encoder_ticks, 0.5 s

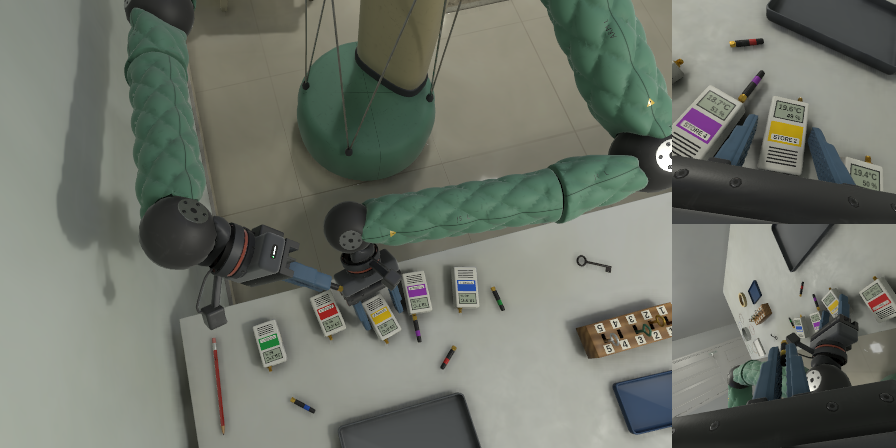R joints 67 -13 -55 61 94 -79 -150, 757 456 271, -39 71 -59, 35 -48 -81, 7. L joints 37 65 -55 112 25 -99 -71, 693 549 26, 25 63 -74, 93 -37 0, 60. Torso joints 648. Camera 845 560 923, -25 -21 -95, -65 76 0
2807,1906,1418,2746,3113,1153,336,7,2471,2787,1418,3326,2335,925,1244,60,648

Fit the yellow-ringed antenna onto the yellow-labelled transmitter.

2806,1906,1418,2746,3113,1153,336,0,2467,2785,1415,3320,2330,932,1246,60,648
